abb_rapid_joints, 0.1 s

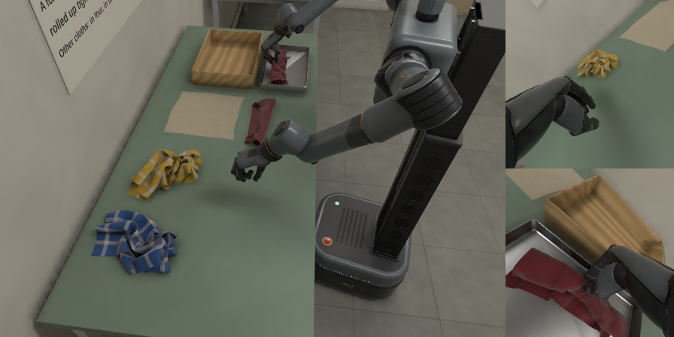R joints 75 77 -104 100 77 -33 33, 583 -338 42, -24 -6 -97, 94 23 -24, 0, tips 15 36 125, 24 51 125, 6 51 126, -13 48 121. L joints 40 125 -86 136 18 -21 93, 418 426 127, 1 0 -100, -99 -17 -1, 19, tips 16 -29 124, 25 -65 124, 6 -64 124, -13 -40 66. Torso joints 665. Base. Camera 164 1127 963, 23 -64 -73, -94 -34 1
T_ROB_R: MoveAbsJ [74.8,77.4,-104.0,99.7,77.3,-33.2,32.5], vmax, fine, tool0;
T_ROB_R: g_MoveTo 0.0;
T_ROB_R: Set_thumb [15.1,35.6,124.8];
T_ROB_R: Set_index [23.8,50.6,124.9];
T_ROB_R: Set_middle [5.6,50.5,126.4];
T_ROB_R: Set_ring [-12.6,47.8,120.6];
T_ROB_L: MoveAbsJ [40.1,124.8,-86.2,135.6,17.9,-20.9,93.3], vmax, fine, tool0;
T_ROB_L: g_MoveTo 18.5;
T_ROB_L: Set_thumb [16.5,-29.4,124.1];
T_ROB_L: Set_index [25.1,-64.7,124.3];
T_ROB_L: Set_middle [5.6,-64.3,124.1];
T_ROB_L: Set_ring [-13.1,-39.8,66.3];
Set_torso [665.1];
Set_base [0.0,0.0,0.0];

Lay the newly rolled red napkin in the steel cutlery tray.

T_ROB_R: MoveAbsJ [73.8,78.9,-104.0,101.3,73.9,-30.9,34.9], vmax, fine, tool0;
T_ROB_R: Set_thumb [17.8,49.8,120.8];
T_ROB_R: Set_index [22.7,43.0,122.8];
T_ROB_R: Set_middle [5.6,44.6,123.3];
T_ROB_R: Set_ring [-12.2,47.7,120.5];
T_ROB_L: MoveAbsJ [40.2,124.9,-86.3,135.7,17.8,-20.9,93.4], vmax, fine, tool0;
T_ROB_L: g_MoveTo 18.4;
T_ROB_L: Set_thumb [16.6,-29.4,124.1];
T_ROB_L: Set_index [25.1,-65.1,124.3];
T_ROB_L: Set_middle [5.6,-64.2,124.1];
T_ROB_L: Set_ring [-13.3,-39.7,66.1];
